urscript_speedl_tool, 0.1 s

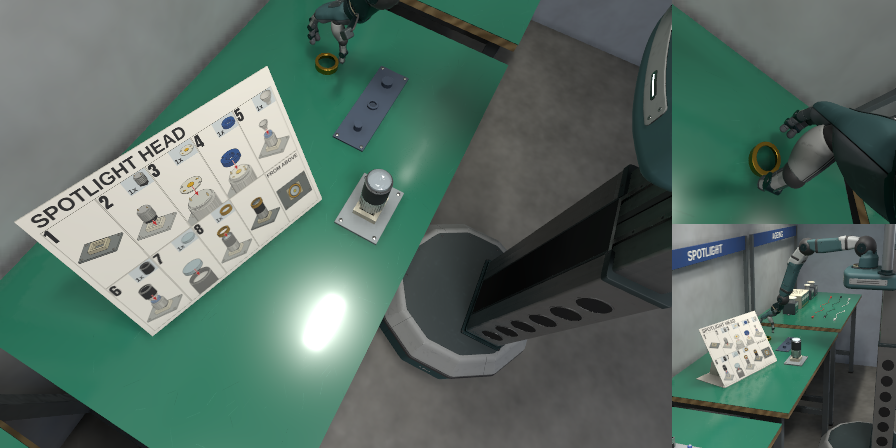R 36 690 759, 0 100 -1, -73 1 69, 74, tips 15 2 124, 24 91 126, 6 91 125. Camera 757, 7 92 40, 100 -8 0

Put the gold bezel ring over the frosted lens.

speedl(in_tool([-0.011, 0.014, 0.067, 0.00, 0.00, 0.00]), a=5)
rq_move(58)
set_thumb([0.000, 0.000, 0.000])
set_index([0.000, 0.000, 0.000])
set_middle([0.000, 0.000, 0.000])
